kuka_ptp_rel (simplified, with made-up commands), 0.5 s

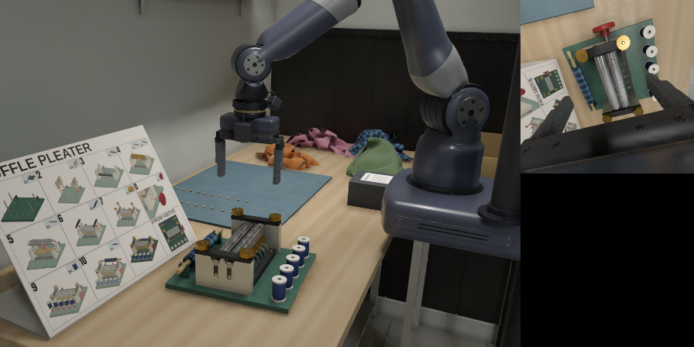R joints -37 36 89 0 54 120, 421 268 203, 1 1 -100, -99 -10 -1, 110. Torso joints 578. Base. Camera 5 1119 510, 40 -87 -31, -91 -42 2

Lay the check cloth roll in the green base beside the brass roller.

PTP_REL {A1 0.15, A2 -0.46, A3 0.46, A4 0.53, A5 -0.19, A6 -0.49}
GRIP(110.0)
